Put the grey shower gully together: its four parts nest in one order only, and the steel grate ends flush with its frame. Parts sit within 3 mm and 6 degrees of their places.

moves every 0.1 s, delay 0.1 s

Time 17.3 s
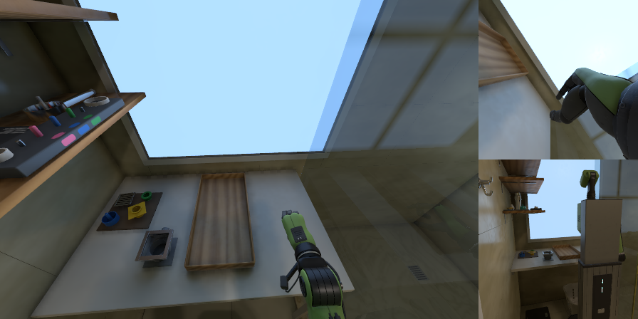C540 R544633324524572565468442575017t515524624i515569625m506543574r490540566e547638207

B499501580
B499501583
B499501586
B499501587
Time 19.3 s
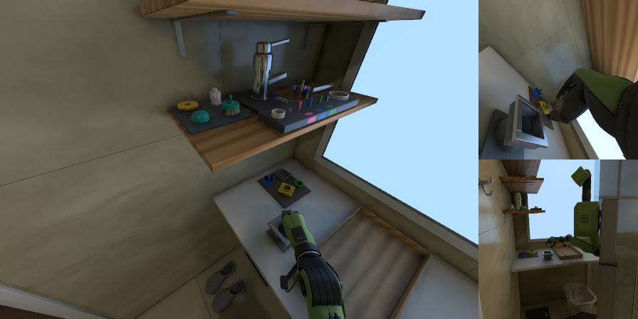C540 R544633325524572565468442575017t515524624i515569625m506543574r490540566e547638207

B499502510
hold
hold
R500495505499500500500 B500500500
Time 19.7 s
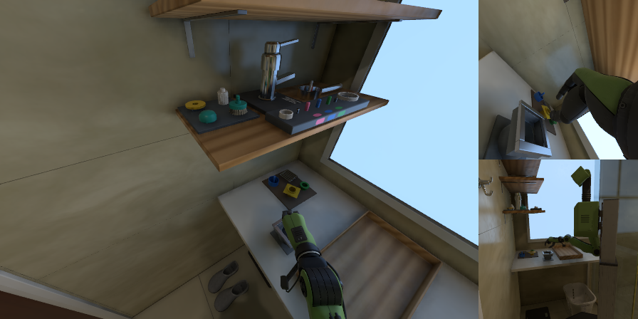C540 R544633325524572565468442575017t515524624i515569625m506543574r490540566e547638207

R500491513498501499500
R499491527496501498500
R499495539494500497500
R499498547492500496500
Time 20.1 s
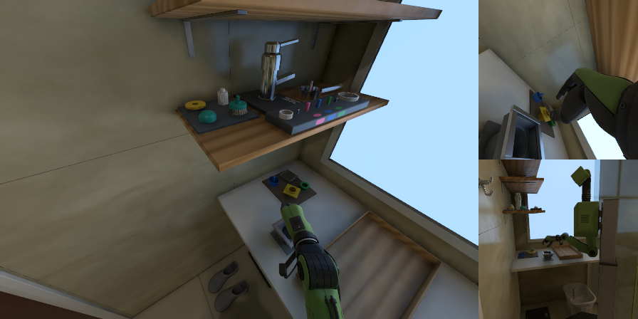C540 R545631330526573563468445577017t515524624i515569625m506543574r490540566e546640216

R500501551490499496500
R500504552489498495500
R500505552489497494500
R499507552488497494500
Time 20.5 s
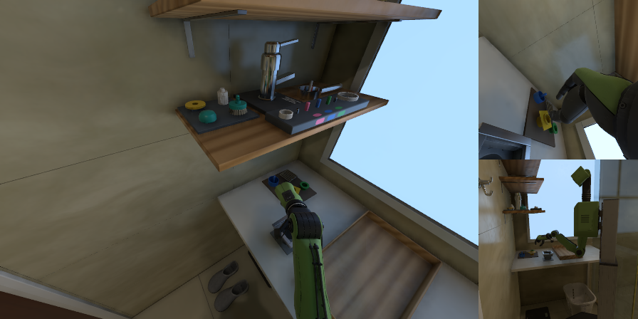C540 R545632353530580551463460584017t515524624i515569625m506543574r490540566e543641244

R499508551488496494500
R499509551489495493500
R499510551489495493500
R499512548490495494500
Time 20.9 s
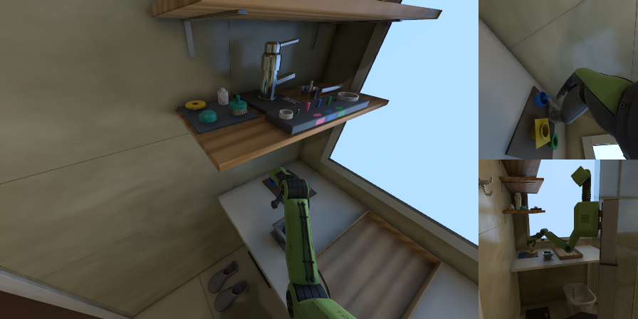C540 R545636375536585539454479587017t515524624i515569625m506543574r490540566e542633269

R499513545491495495500
R499514542492495495500
R499514539494496496500
R499515531496497497500
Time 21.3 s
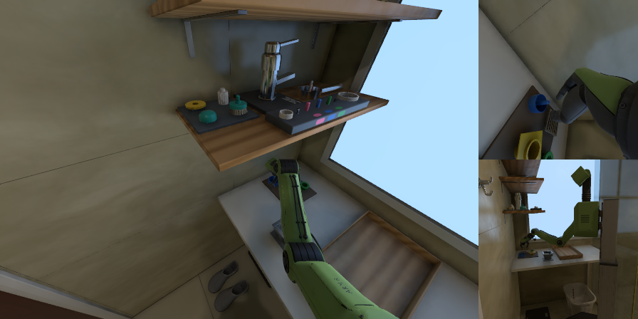C540 R545641393540587530448495585017t515524624i515569625m506543574r490540566e542620288

R499514523498498498500
R499514513499498499500
R499512506
R499508502500499500500
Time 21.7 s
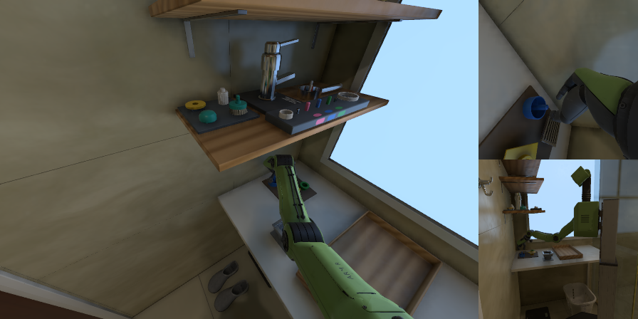C540 R545647402542587527445500583017t515524624i515569625m506543574r490540566e542611297

hold
R500500500500500500500
R500500499
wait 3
R502504499
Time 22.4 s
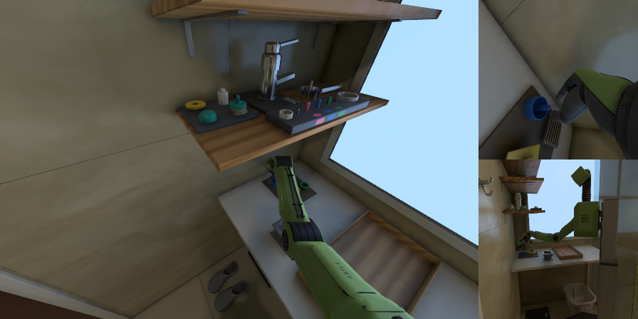C540 R545648402542587528445500583017t515524624i515569625m506543574r490540566e542610298

R504508499500501500500
R504510499
R503510499t501504500i500496500
R502510499t501505500i500495500
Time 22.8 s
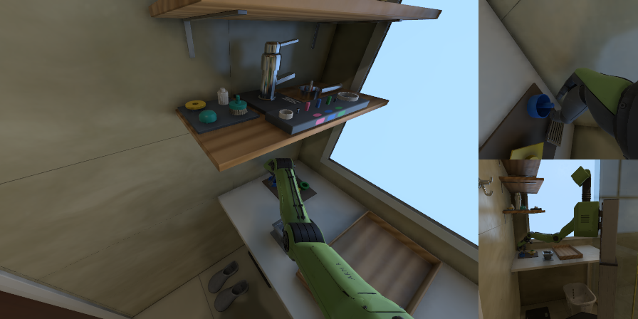C540 R546651402542587527446500584017t515524624i515569625m506543574r490540566e542611297

R501508500i500495500
R500505500t500504500i500495500
Rt499503500i500495500
Rt499503500i500495500
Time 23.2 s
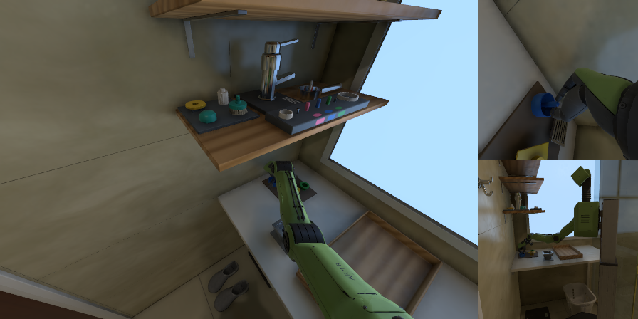C540 R547654402542587527446500584010t515529624i515563626m506543574r490540566e542611297

Rt500503500i501495500
Rt500504500i500496500
Rt500504500i500497500
Rt500504500i500499500
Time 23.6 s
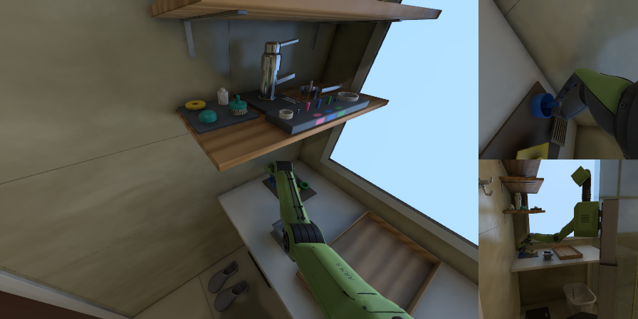C540 R547654402542587527446500584003t515533624i516558626m506543574r490540566e542611297

Rt501504499i501493498m500500499r500500499
Rt501510497i502486495m500500497r500500497
Rt502515494i504481492
R500498500t502516494i503483493m500500497r500500497
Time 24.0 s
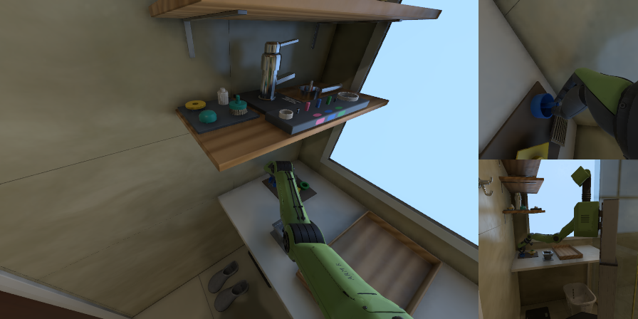C540 R547654402542587527446500584001t515534624i516556626m506543573r490540565e542611297

R500492499t502518494i503483493m500500497r500500497
R500485497m500500497
R500483491m500500497r500500497
R500483484
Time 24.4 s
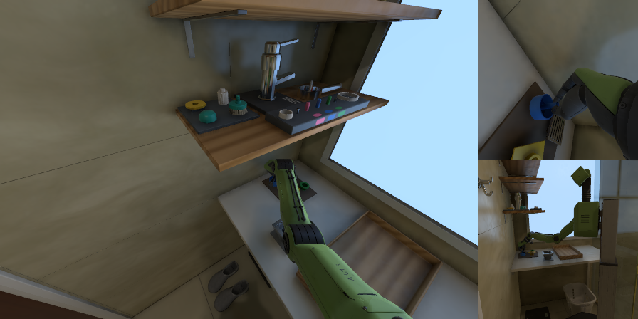C540 R547650401542587527446500584000t514535624i519555625m506544569r490540561e542612296

R501484473t504516494i500483493m500500497r500501497
R501483464500501500500
R502484457t506516494m500500497r500501497
R502484454
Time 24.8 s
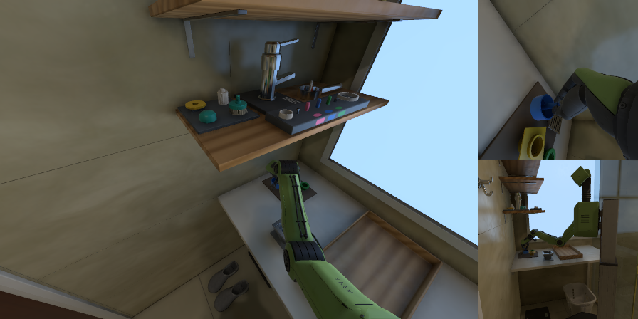C540 R547643388542587527446500584000t514535624i516556625m506544566r490541558e542620289

R502486451m500501498r500501498
R503487450
R503488450499501500500
R503489450t501517494m500501499r500501500
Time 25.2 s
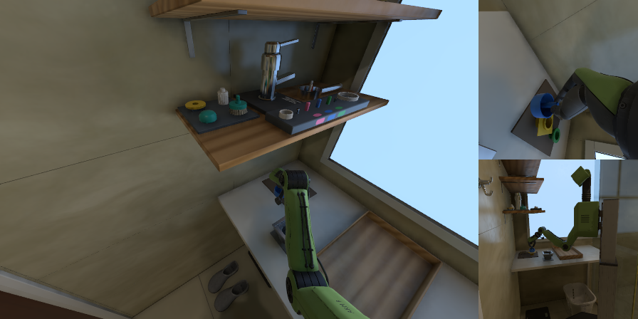C540 R547638370542586527446500584000t517535624i516556625m506544564r490542556e543630275

R502491450499501500500
R502492450
R503494449499501500500
R503496450
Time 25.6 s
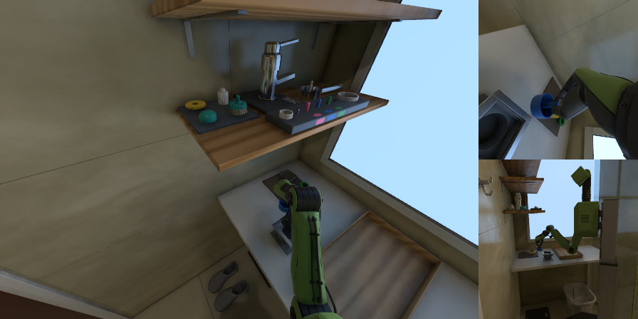C540 R548634349543586527447500585001t516535624i516556626m506546563r490543556e543636262

R502500457499501500500
R502504465
R501508478
R501510490
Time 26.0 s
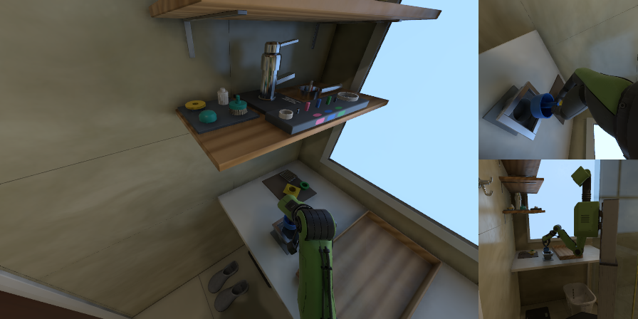C540 R548633331543587526449500586001t516535624i516556626m506546563r490543556e545640248

R501507497500500500500
hold
hold
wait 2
R501507500500501501500
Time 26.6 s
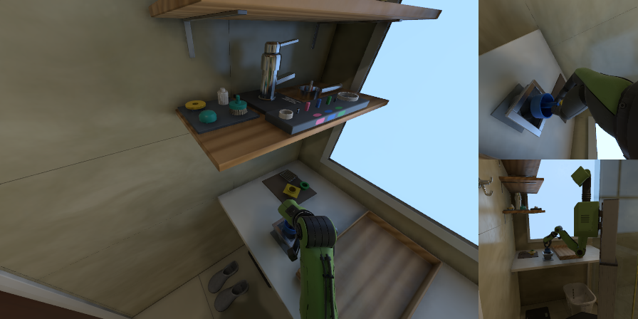C540 R549636328543586526449500586001t516535624i516556626m506546563r490543556e545641243

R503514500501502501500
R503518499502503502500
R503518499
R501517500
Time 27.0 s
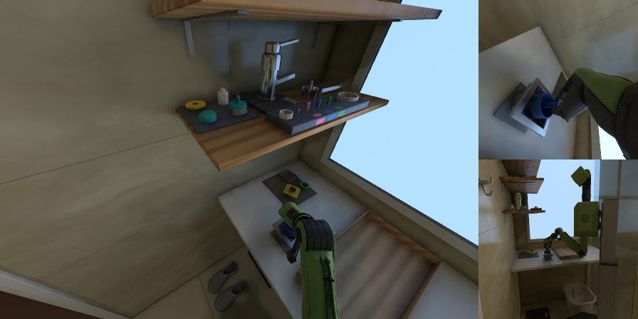C540 R549641328543587525451499587001t516535624i516556626m506546563r490543556e546641238

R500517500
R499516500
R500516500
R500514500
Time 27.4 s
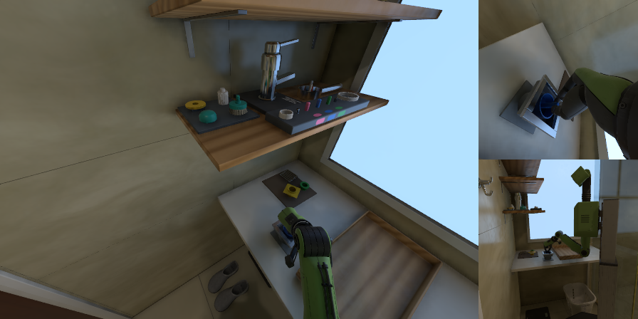C540 R550648328542587526452498587001t516535624i516556626m506546563r490543556e547641233

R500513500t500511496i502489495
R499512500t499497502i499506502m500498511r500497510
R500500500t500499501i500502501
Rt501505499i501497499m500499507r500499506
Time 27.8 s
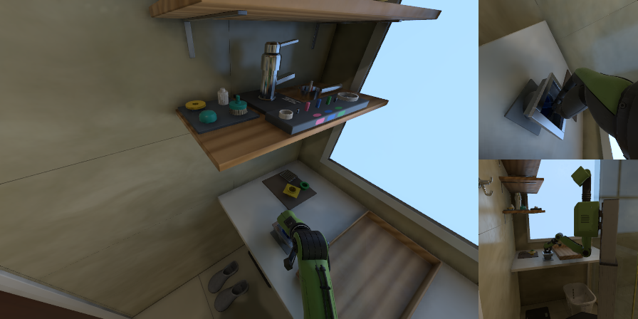C540 R550652328542587526451497587000t516540623i517549623m506545563r490543556e547641231

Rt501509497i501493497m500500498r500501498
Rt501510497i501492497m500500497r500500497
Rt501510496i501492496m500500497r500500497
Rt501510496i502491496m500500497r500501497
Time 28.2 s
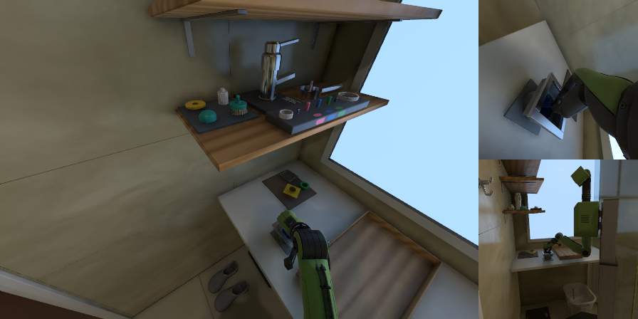C540 R550652328542587526451498587000t515539623i517550624m506543571r490541563e547641231

R500496500t501507497i501494497m500500498r500501499
R500488500t500502500i500500499m500500502r500500502
R500483500t500488501i498514501r500499505
R500484500t500478502i498524502r500499505
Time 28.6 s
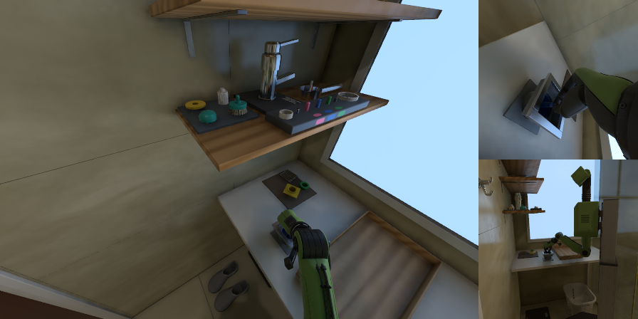C540 R550651328542587526451498587000t515540623i517551624m506543568r490542560e547641232

R500489501t500473501i498528502m500500502
Rm500500502
R500499500m500500502r500500501
Rt500497500m500500503
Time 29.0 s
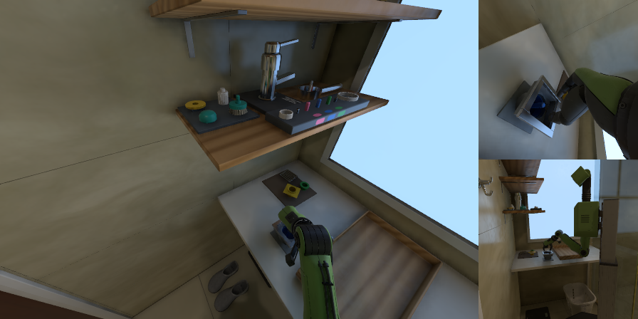C540 R550645328542587526452498587027t515518625i515576626m507543571r490540565e547641235

hold
hold
B500500493
B500500479
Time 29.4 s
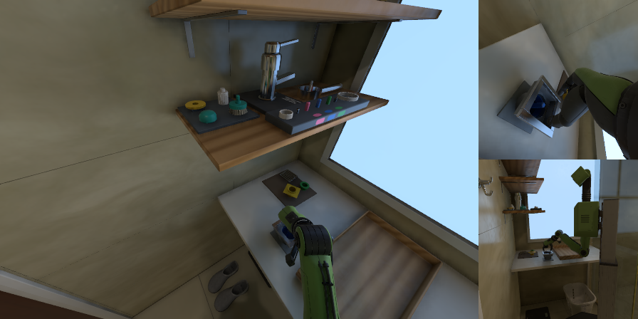C540 R550645328542587526452498587035t515512624i515581626m506543575r490540566e547641235

B500500460
R501500499 B500500445
B500500436
B500500436
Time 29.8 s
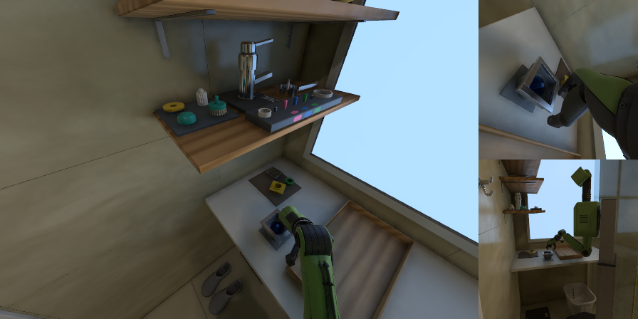C540 R550645328543587526452498588035t515512625i515581626m506543575r490540566e547641235

B500500444
B500500458
B500500476
hold
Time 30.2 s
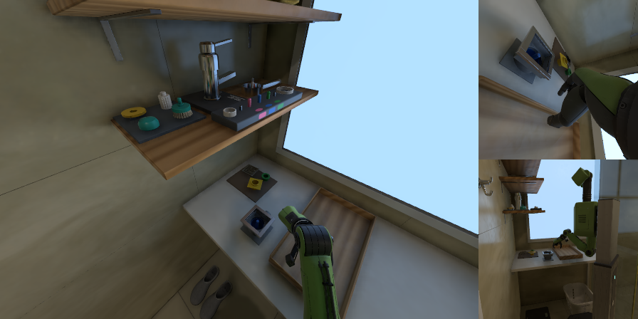C540 R550645328542587526452498587035t515512625i515581626m506543575r490540566e547641235

R499500501
hold
hold
hold
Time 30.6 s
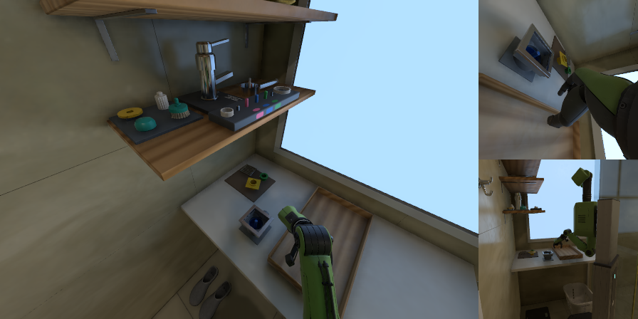C540 R550645328542587526452498587035t515512625i515581626m506543575r490540566e547641235

hold
R497494506500499500500
R493488514500497500500
R487488526500495500500
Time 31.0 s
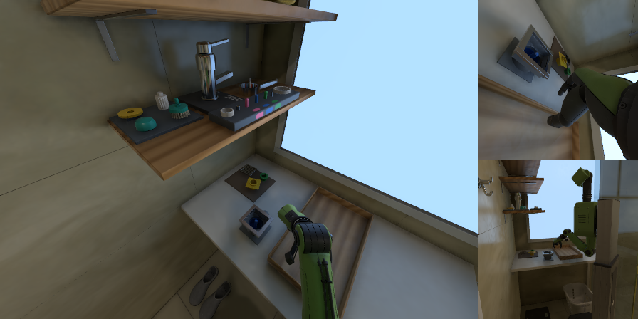C540 R549644330542587526451498587035t515512625i515581626m506543575r490540566e546641237

R481492537500493500500
R478495544499493500500
R476497546499493501500
R475500547498494502500
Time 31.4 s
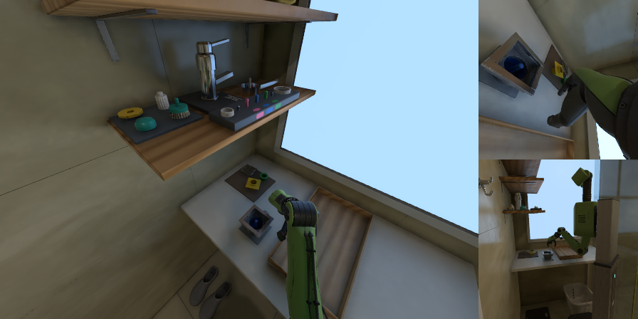C540 R541640345539587529443499582035t515512625i515581626m506543575r490540566e539639252

R475502548498495503500
R476503548497497504500
R476504548496499505500
R476506548496501506500
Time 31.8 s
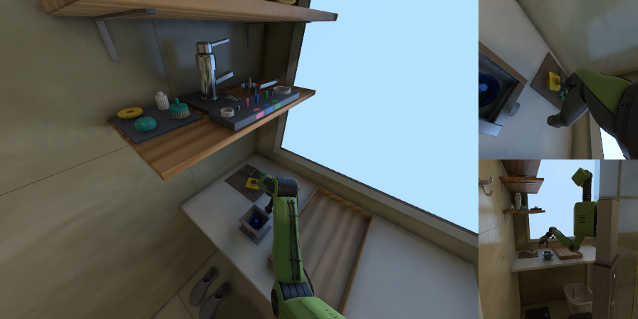C540 R532641363535590528438499579035t515512625i515581626m506543575r490540566e532632270

R476508547496503506500
R477509545495504506500
R479510541496504506500
R482512534497504505500
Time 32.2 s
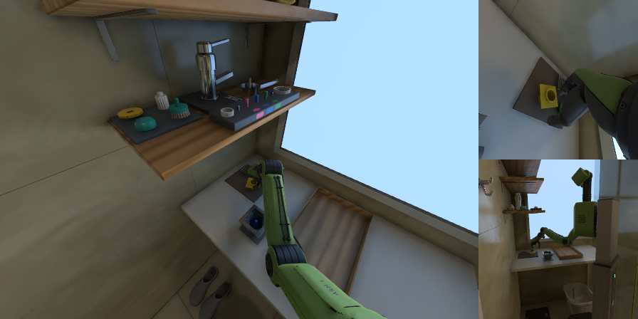C540 R522645385527594519441501581035t515512625i515581626m506543575r490540566e530620287

R487513525498504504500
R492513515
R496512507500502502500
R498508502
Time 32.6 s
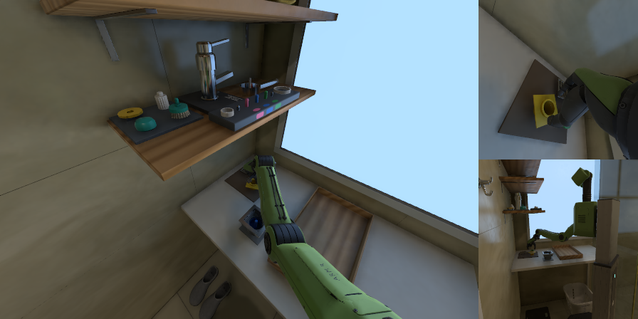C540 R517651394524596515444501583035t515512625i515581626m506543575r490540566e529611296

hold
hold
hold
hold
R503505499501501500500
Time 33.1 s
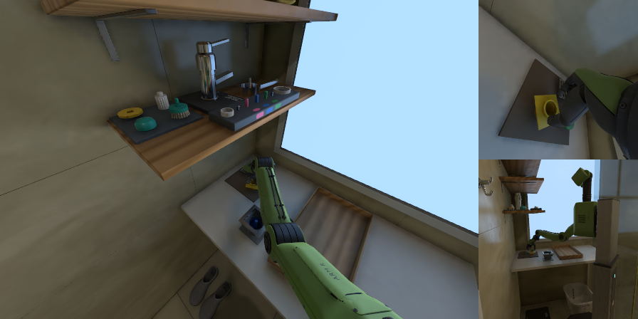C540 R517652395523596515445500584035t515512625i515581626m506543575r490540566e529610297

R506511499502502500500t500505500i500496500
R505514499t500506500i500489500
R502512500
Rt500504500i501494500
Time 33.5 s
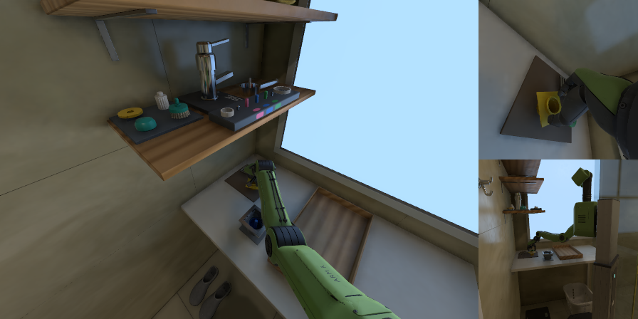C540 R518655394523596516447498585030t515516625i515577626m506543575r490540566e530612295

R500503500t500499500
Rt501505499i501494499m500500499r500500499
Rt501507499i500492498m500500497r500500497
hold
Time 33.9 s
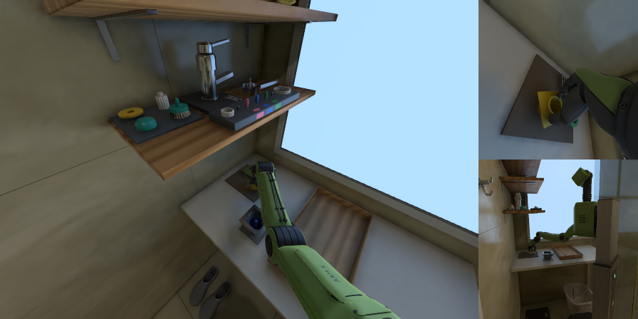C540 R518657395523596517447498585027t515517625i515573626m507543575r490540566e530612296

Rm500500497r500500497
Ri501493499m500500497r500500497
Rm500500497
Rm500500497r500500497
hold
R500501499t502507499m500500497r500501498
